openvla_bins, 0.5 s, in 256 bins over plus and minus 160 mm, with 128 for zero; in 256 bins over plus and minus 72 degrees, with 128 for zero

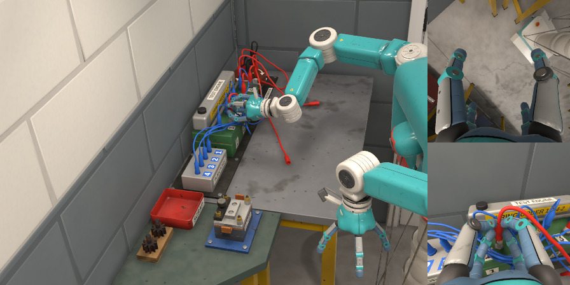R 58 -118 1836, -84 -6 54, 52 25 82, 14, tips 0 -11 122, 12 0 122, 0 16 122, -15 0 122. L 312 236 1224, 9 83 56, 4 -56 83, 126, tips 0 73 123, 73 0 123, 0 -73 123, -73 0 123. Base. Camera 1881, -9 -83 -55

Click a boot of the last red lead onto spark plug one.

128 135 133 128 128 128 1 128 132 124 123 128 123 128 122 123 134 128 122 128 128 128 128 128 128 255 128 128 128 128 128 128 128 128 128 128 128 128 128 128 128
